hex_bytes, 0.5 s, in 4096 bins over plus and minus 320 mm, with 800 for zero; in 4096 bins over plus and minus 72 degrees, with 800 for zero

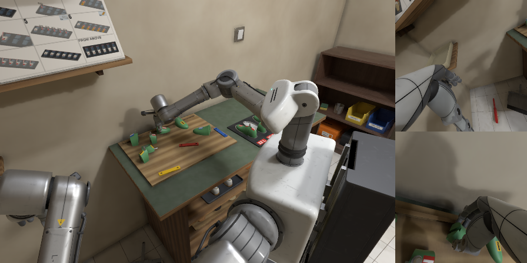R -238 712 1109, 0 100 0, -23 0 97, 34, tips 14 24 134, 26 74 136, 6 75 135, -11 43 66. L -396 512 352, 0 100 0, 84 0 -54, 104, tips 9 10 133, 25 -112 135, 7 -113 135, -11 -113 131. Base. Camera 761, -1 56 83, 100 3 0

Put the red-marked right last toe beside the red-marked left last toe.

54779F6367FF7F557AD0080080080080080080080080080080080C7E38028057FC800800800000800800800800800800800800800800800800800800800
